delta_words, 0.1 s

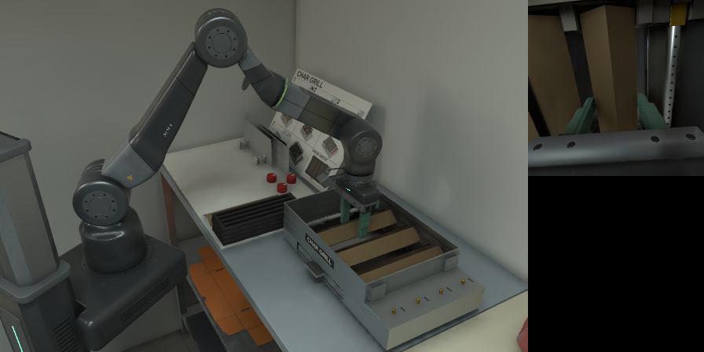R 203 655 932, 0 100 0, -44 0 90, 60. Base. Camera 1603, -1 48 87, 100 2 0

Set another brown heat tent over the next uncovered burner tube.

R down 1 open 15 B500500500
